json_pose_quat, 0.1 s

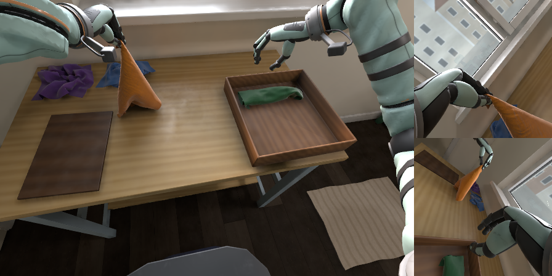R 585 -255 203, 10 14 -98, 57 81 17, 28, tips 13 19 104, 18 60 106, 3 60 105. L 654 97 240, 44 -14 -89, -84 27 -46, 0, tips 13 -35 105, 20 -42 105, 4 -38 105. Base. Camera 201 -16 490, 53 -14 -84, -18 -98 5
{"right": {"position": [0.585, -0.255, 0.203], "rotation": [0.026, 0.301, 0.950, 0.084], "gripper": 0.028, "thumb": [0.013, 0.019, 0.104], "index": [0.018, 0.060, 0.106], "middle": [0.003, 0.060, 0.105]}, "left": {"position": [0.654, 0.097, 0.240], "rotation": [0.142, -0.572, 0.785, -0.191], "gripper": 0.000, "thumb": [0.013, -0.035, 0.105], "index": [0.020, -0.042, 0.105], "middle": [0.004, -0.038, 0.105]}, "base": [0.000, 0.000, 0.000]}

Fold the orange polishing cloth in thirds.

{"right": {"middle": [0.003, 0.059, 0.104]}, "left": {"position": [0.637, 0.082, 0.226], "rotation": [0.135, -0.570, 0.789, -0.185], "thumb": [0.014, -0.051, 0.099], "index": [0.017, -0.032, 0.102], "middle": [0.004, -0.034, 0.103]}}
